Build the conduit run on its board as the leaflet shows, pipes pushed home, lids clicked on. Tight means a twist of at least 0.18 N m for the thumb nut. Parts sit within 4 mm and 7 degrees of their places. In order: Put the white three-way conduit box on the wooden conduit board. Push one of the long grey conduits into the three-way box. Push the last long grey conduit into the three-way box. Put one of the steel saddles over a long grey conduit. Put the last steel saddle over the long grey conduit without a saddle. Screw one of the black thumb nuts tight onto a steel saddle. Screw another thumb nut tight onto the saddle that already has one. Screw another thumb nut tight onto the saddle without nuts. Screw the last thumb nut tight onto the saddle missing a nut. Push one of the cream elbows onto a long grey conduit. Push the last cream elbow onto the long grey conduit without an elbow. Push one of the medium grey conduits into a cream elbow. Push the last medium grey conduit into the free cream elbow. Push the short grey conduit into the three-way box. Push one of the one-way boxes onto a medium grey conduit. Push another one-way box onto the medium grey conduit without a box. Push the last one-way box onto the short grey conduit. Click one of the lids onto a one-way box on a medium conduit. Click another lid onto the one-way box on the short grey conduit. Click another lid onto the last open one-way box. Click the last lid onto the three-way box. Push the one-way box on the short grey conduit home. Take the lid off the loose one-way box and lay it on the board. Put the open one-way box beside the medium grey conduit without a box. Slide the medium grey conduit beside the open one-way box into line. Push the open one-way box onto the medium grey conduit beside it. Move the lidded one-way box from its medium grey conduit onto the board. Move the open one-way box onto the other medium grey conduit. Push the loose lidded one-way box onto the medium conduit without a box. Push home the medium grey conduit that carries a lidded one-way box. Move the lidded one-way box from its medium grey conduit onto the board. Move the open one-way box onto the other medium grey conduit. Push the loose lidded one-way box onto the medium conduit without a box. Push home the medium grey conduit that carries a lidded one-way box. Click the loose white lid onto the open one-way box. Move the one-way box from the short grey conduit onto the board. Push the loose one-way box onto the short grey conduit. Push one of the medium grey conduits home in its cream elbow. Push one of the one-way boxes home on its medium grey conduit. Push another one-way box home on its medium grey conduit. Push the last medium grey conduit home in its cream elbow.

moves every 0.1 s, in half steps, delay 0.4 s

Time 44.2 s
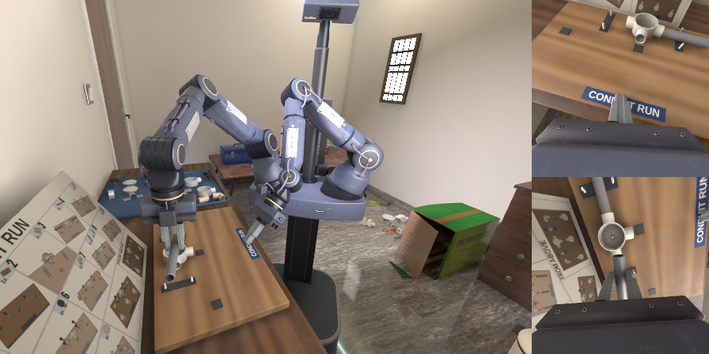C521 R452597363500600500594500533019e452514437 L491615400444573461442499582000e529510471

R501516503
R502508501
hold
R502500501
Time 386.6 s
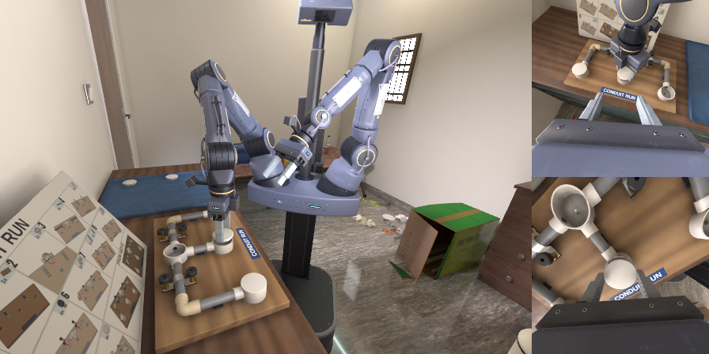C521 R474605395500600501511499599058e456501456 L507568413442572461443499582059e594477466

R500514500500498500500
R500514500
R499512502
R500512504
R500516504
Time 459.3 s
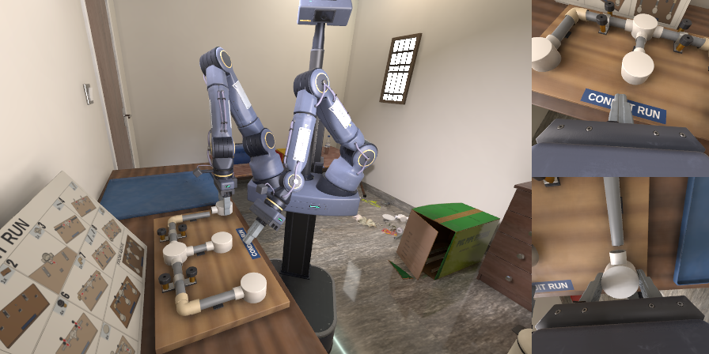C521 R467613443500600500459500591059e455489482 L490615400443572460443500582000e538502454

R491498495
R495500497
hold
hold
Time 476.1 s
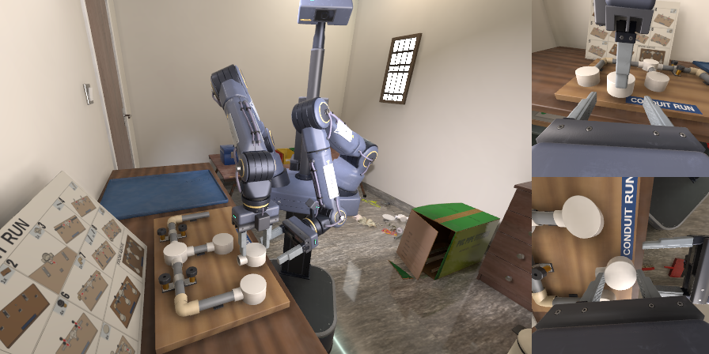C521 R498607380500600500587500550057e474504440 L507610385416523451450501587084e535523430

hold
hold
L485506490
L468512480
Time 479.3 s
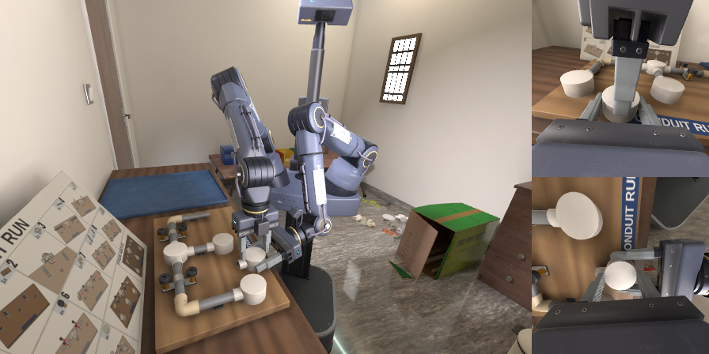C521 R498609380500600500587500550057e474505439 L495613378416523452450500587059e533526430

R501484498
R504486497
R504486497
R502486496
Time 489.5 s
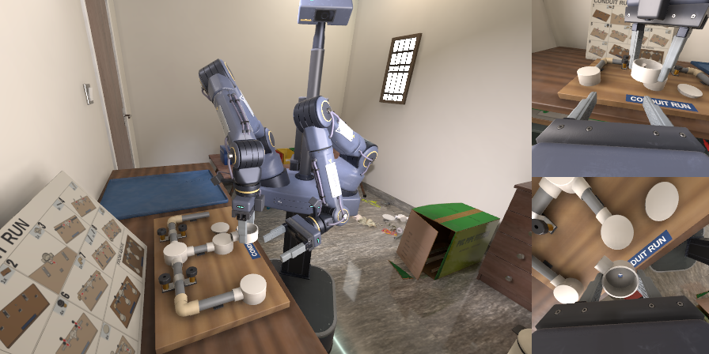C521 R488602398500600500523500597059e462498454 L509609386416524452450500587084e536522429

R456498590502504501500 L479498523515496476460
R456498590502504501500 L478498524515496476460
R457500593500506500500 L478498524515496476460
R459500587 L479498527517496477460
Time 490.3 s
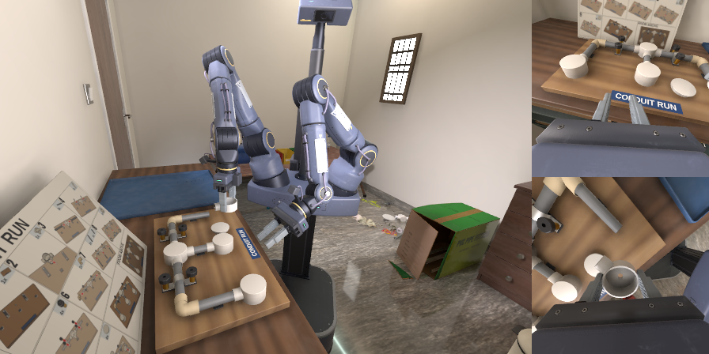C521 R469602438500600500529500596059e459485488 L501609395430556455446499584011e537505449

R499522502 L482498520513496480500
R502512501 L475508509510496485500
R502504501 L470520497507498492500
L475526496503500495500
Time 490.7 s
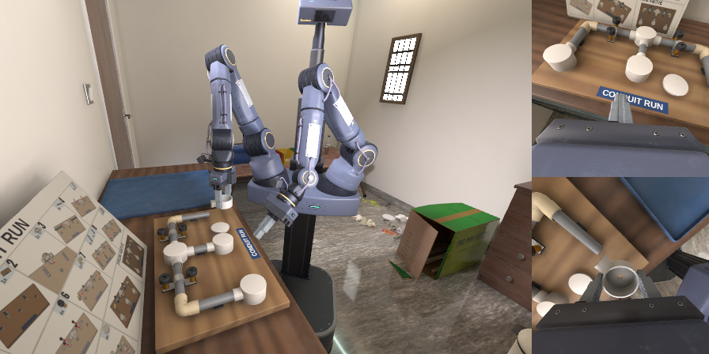C521 R466607443500600500530499595059e459485489 L497608400441570460443500582000e543497456

R502500501 L488524498
L496516498
L503510499e485512503
L504508502e487510507
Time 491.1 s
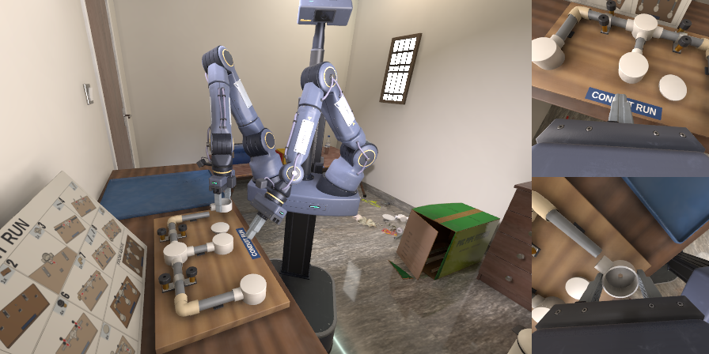C521 R466609443500600500530500595059e458486487 L490612400447576463442500581000e542499454

L507510504
L511514506
R502498501 L514520508
L516524509
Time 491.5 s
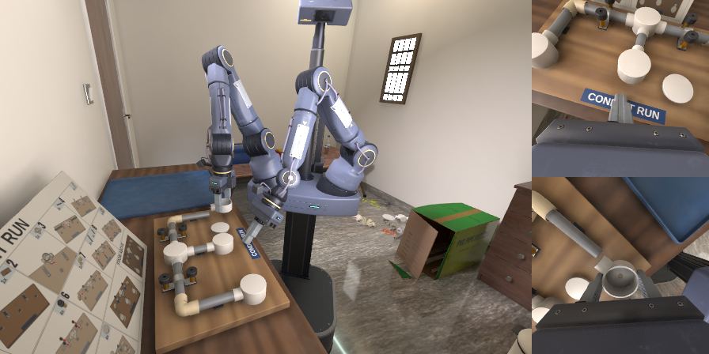C521 R466609443500600500530500595059e458486487 L490615400447576462442500582000e539501454

L519528510
L519530510
L521532511
hold
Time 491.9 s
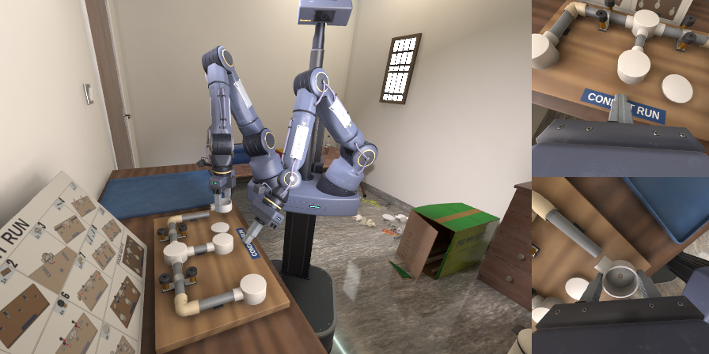C521 R466609443500600500530500595059e458486487 L490615400445574461442500582000e538502455

hold
hold
hold
hold
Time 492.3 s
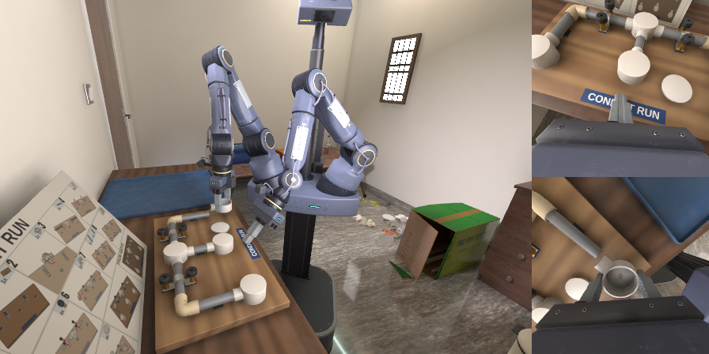C521 R466609443500600500530500595059e458486487 L490615400444573461442500582000e537502456

R504496500
hold
R502498501
hold
R502502501
R502514501
R502528501
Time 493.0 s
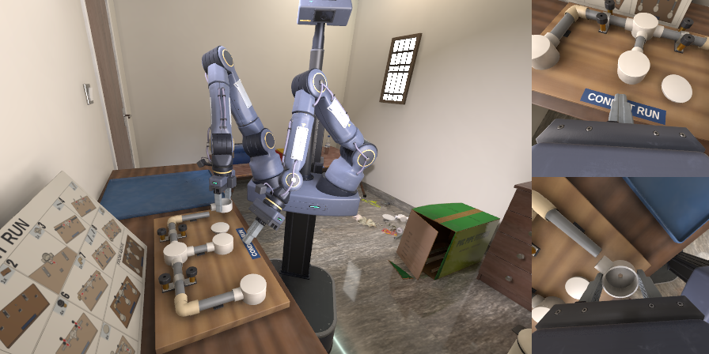C521 R466609443500600500530500595059e458486487 L490615400444573461442500582000e537503456

R496528498
R491518495
R488506493
R488500493
R489498494
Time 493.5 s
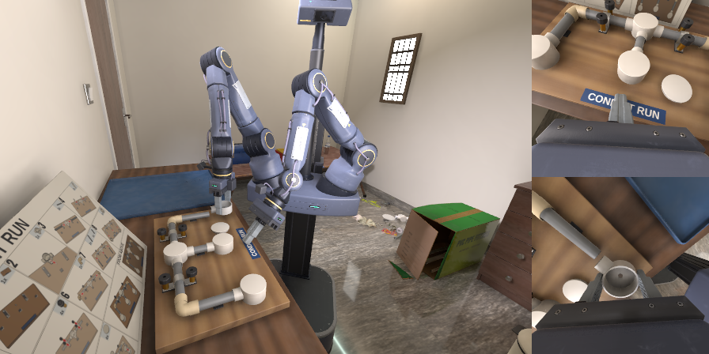C521 R466613443500600501530499595059e456489482 L490615400444573461442500582000e537503456

R491498495
R495498497
R498498499
R500498500
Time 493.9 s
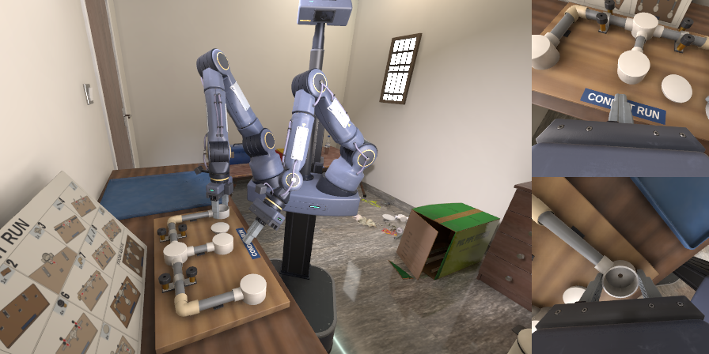C521 R463615442500600500530500595059e454490481 L490615400444573461442500582000e537503456

hold
hold
R495498497
R488498496498502499500
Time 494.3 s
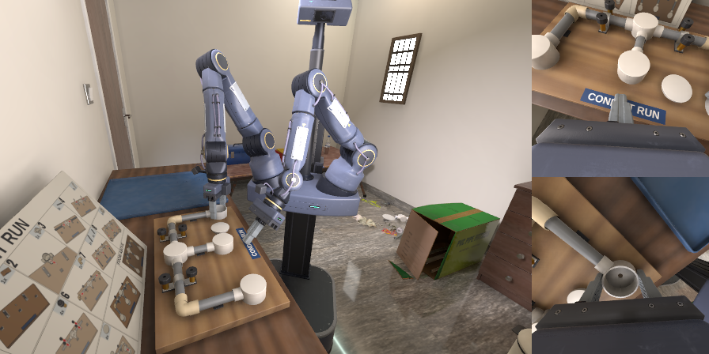C521 R462615441500600500530500595059e454490481 L490615400444573461442500582000e537503456

R487496495
R488496493
R486498492
R484498491
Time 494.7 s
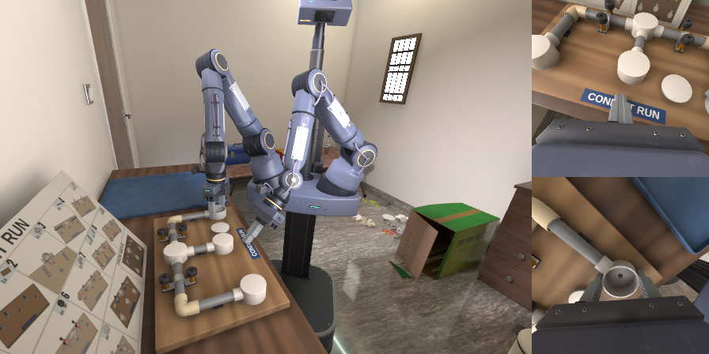C521 R460615441501600500531500595059e453490481 L490615400444573461442500582000e537503456

R483498489
R484498487
R484498487
hold
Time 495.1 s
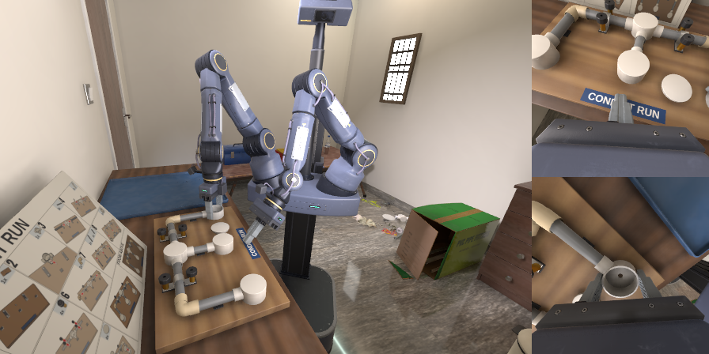C521 R459615440502600501530499595059e453490482 L490615400444573461442500582000e537503456

hold
R491498488
R496498491
R503500495
R505500498
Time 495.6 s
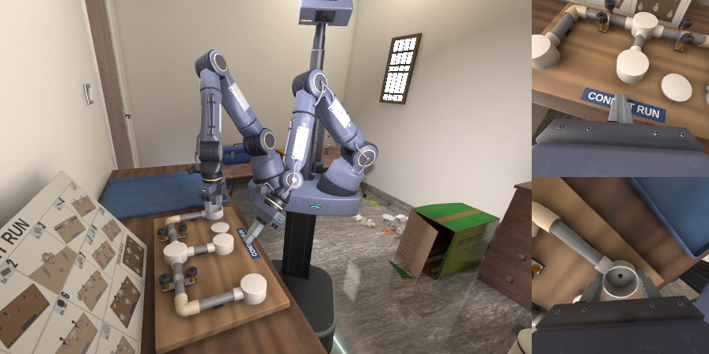C521 R459615440502600501531498595059e452491482 L490615400444573461442500582000e537503456

R511498501499500502500
R513498505
R512500504
R507500504
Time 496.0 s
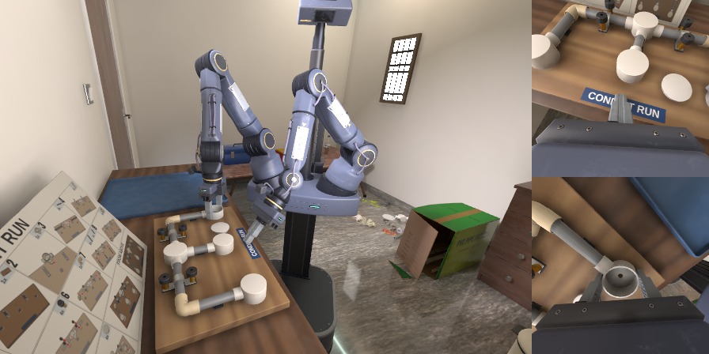C521 R459615440501600500531500595059e453490482 L490615400444573461442500582000e537502456

hold
hold
R503498499
hold
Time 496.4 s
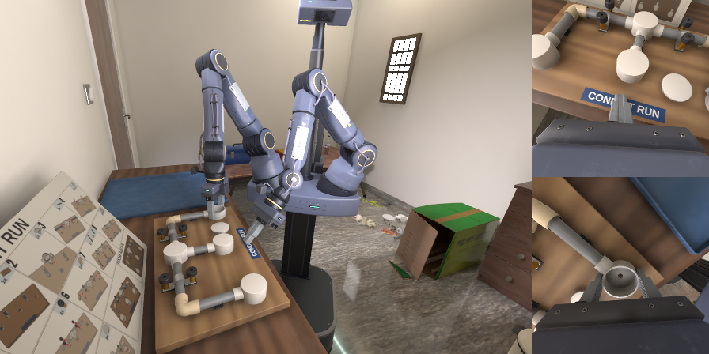C521 R461615441500600500531500595059e454490481 L490615400444573461442500582000e537502456

hold
hold
hold
R502500501
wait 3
R517498507
R530498516
R527498526
R518498535
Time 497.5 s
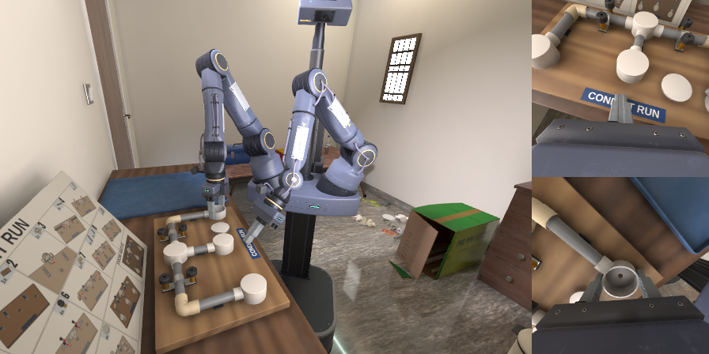C521 R461615441500600500531500595059e454490481 L490615400444573461442500582000e537502456

R509498539
R503498536
R500500525
R501500512
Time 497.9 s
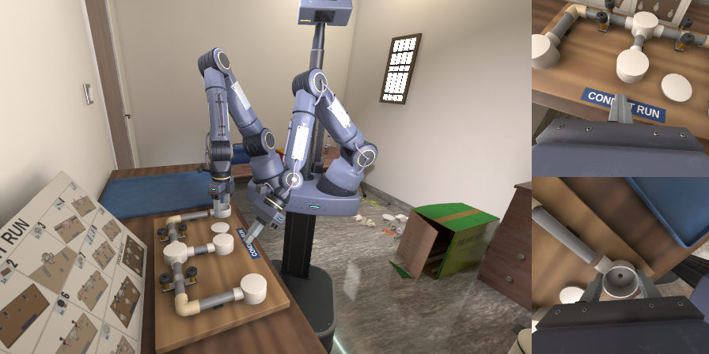C521 R466615447500600500531500595059e456488483 L490615400444573461442500582000e537502456

R502502505502500501500
hold
hold
hold
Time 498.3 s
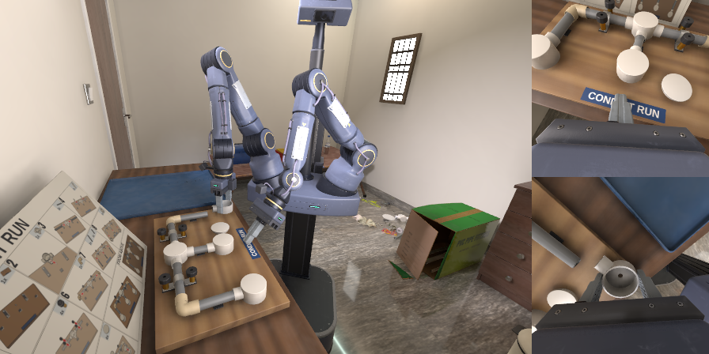C521 R466615451500600500531500595059e457487487 L490615400444573461442500582000e537502456

R503500499500500500510
R503500499500500500508
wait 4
R500484500
R500454500 L518536510
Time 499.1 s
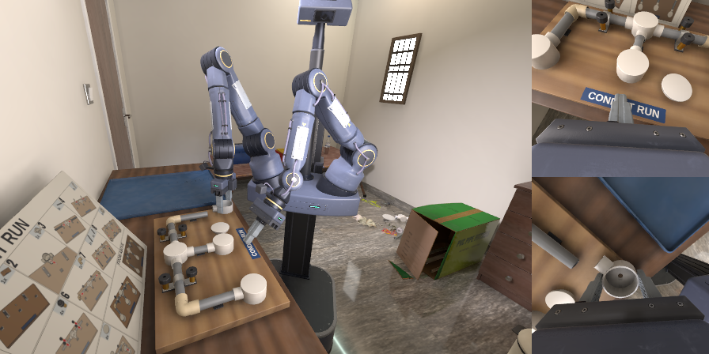C521 R466615451500600500531500595064e457487486 L490615400444573461442500582000e537502456

R496434495500494500500 L519536510
R488432489500486500500 L519538510
R477444479500478500500
R468464471500470500500
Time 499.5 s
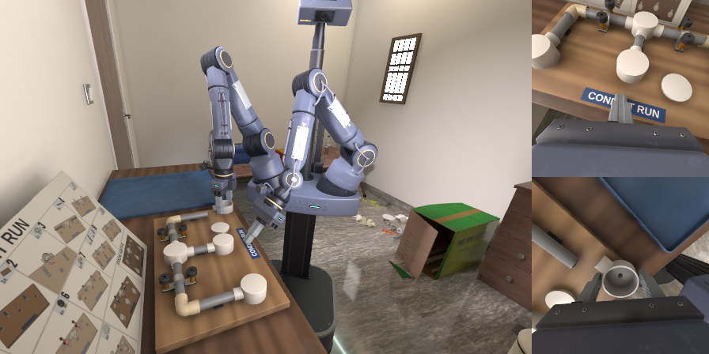C521 R466613451500600500531500595067e459485491 L490615400444573461442500582000e537502456

R463480468500466500466
R462486466500464500500
R460484465500462500500
R460484465499462502500
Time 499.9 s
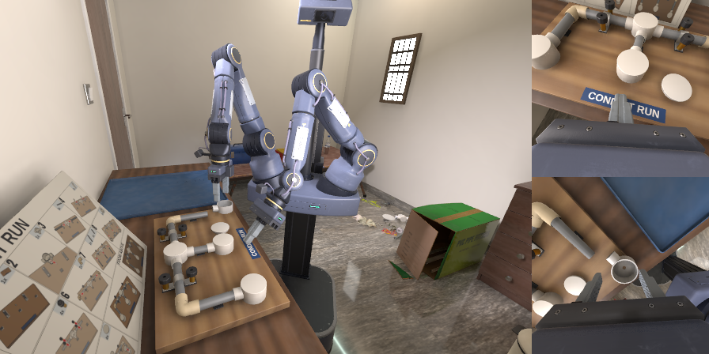C521 R461599447500600500516500599067e464483500 L490615400444573460442500582000e536503457

R460484465499462502500
R462486466500462500500
R464488469500466500500
R470494475499472502500
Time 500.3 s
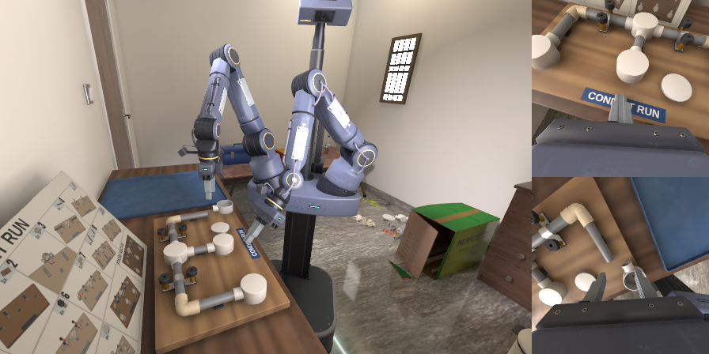C521 R451596440500600500488500599033e461484497 L490615400444573461442500582000e536503457

R478514481499480502500
R488542489500488500500
R496550495500494500500
R501538498
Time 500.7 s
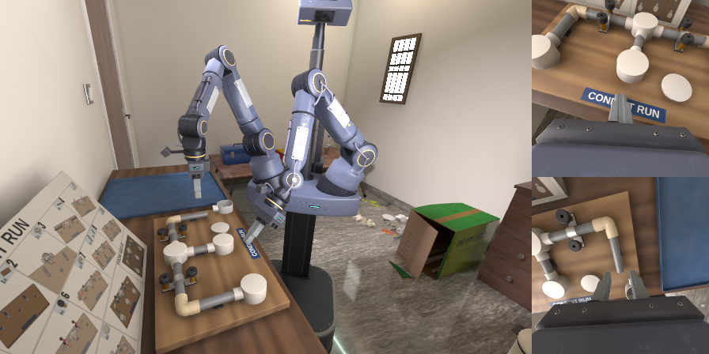C521 R443593434500600500463500593033e458486493 L490615400444573461442500582000e537503457

R502522501
R502510501
R502504501
hold
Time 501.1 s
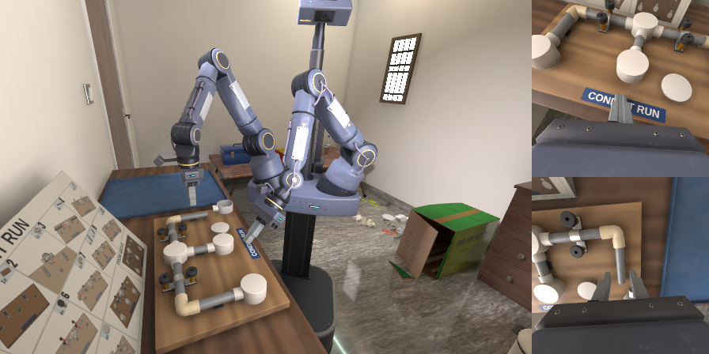C521 R441602432500600500458500591033e453489487 L490615400444573461442500582000e537503457

hold
hold
R502518501500502500500
R502538501500506500500
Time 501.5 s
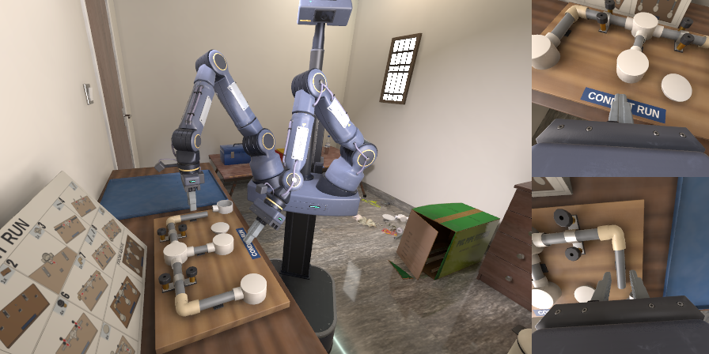C521 R441604432500600500458500591033e452490486 L490615400444573461442500582000e536503457

R502542501
R502534501
R502524501
R503514499
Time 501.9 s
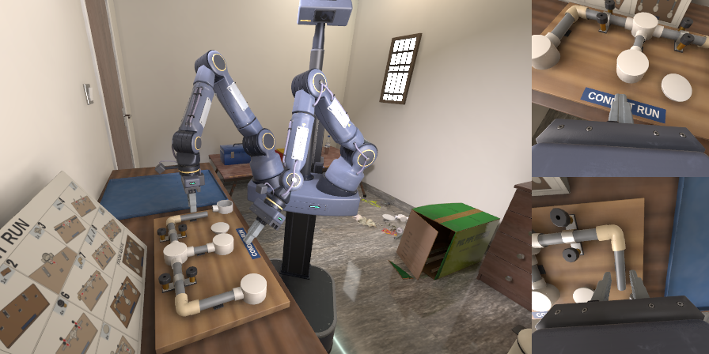C521 R441608432500600500460500592033e450491483 L490615400444573461442500582000e536503457

R503506499
R502502501
hold
R502500501500500500467
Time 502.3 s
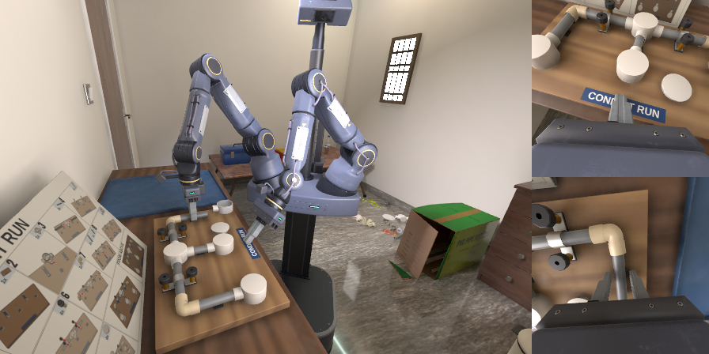C521 R441614432500600500460500592033e448494480 L490615400444573461442500582000e537503457

hold
hold
hold
hold
hold
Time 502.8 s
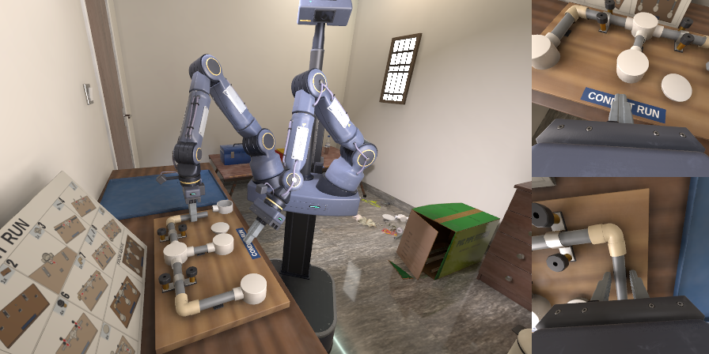C521 R441615432500600500460500592033e448494479 L490615400444573461442500582000e536503457

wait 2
R508498502
R513498505
R515498506
R517498507
R519500510
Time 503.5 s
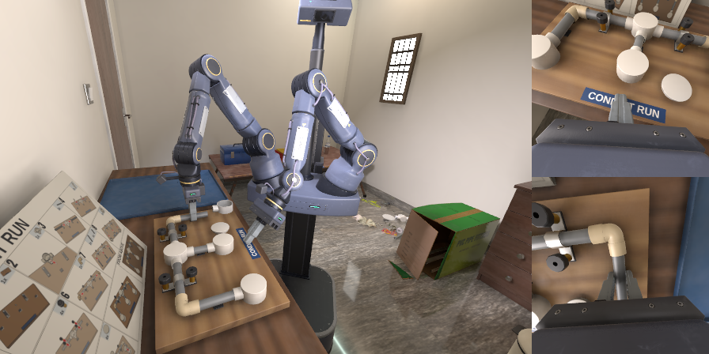C521 R442615432500600500460500592019e448494479 L490615400444573461442500582000e537503457

R519500510
R518500512503498499500
R520498513
hold
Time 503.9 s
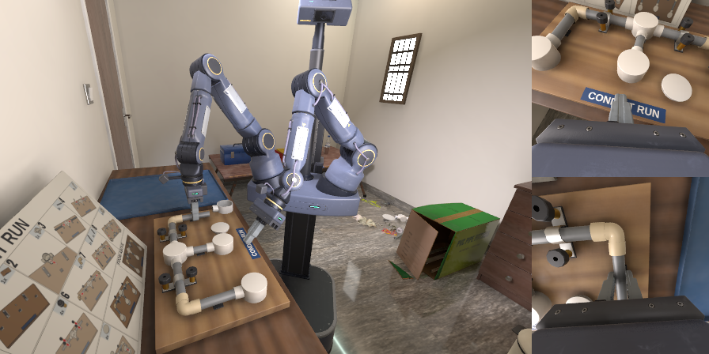C521 R444615432500600499460501592019e449493480 L490615400444573461442500582000e537502457

hold
hold
L512536507
L511536506
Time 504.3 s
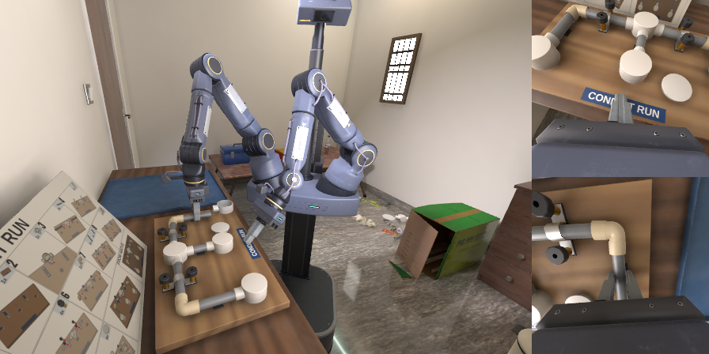C521 R445615433499600499460500592019e450493480 L491615400444573461442500582000e537502457

L509534505
hold
R517500507
R522500510 L509534505
R527498513
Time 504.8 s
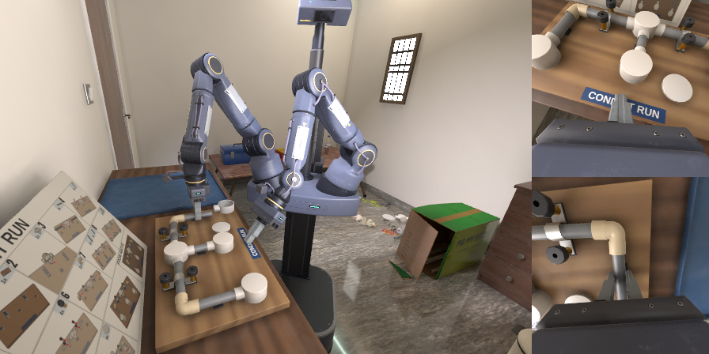C521 R445615433499600499460500592019e450493480 L491615400445574461442500582000e537502456

R531498514
R531500514
R528500511
R530500512
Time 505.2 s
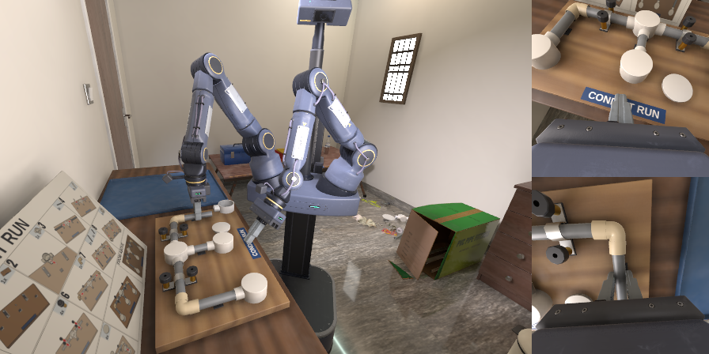C521 R446615434498600499461500592019e450492480 L491615400445574461442500582000e538502456

R532500513
hold
hold
hold
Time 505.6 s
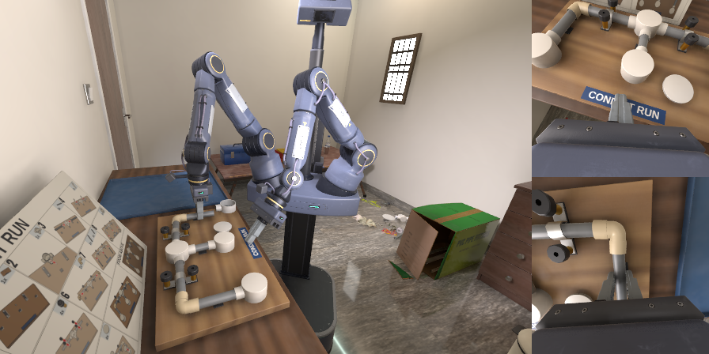C521 R447615434497600498462501592019e451492480 L492615401446575461442500581000e538501456

hold
R522502505503496495500
R520502504503498495500
R519502503503500495500
R517502502503500495500
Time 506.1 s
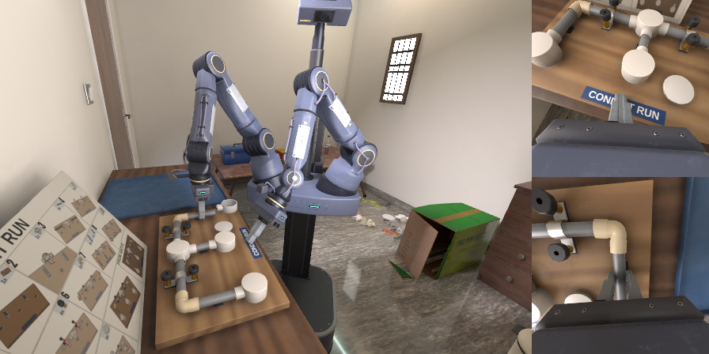C521 R448614435497600499462500593020e451492480 L492615401446575461442500581000e538501456

R515502501501502494500
R508502498500504496500
R505502496502504496500
R505502496502504496500
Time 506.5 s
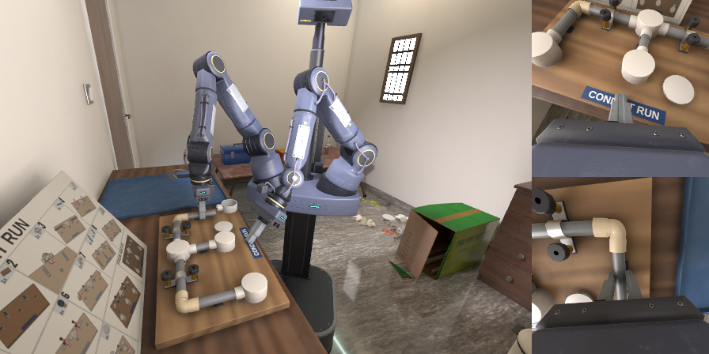C521 R449614435498600500464500593019e451492480 L492615401446575461442500581000e538501456

R503502495501504498500
R502502496501506498500
R500502496
R500502496499504497500
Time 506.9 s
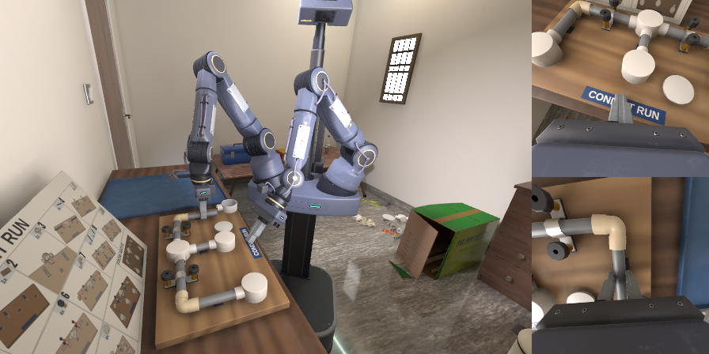C521 R449614435499600500468500595019e451492480 L492615401446575461442500581000e538501456

R500502496498504499500
R499502497500502500500
R499502497
hold
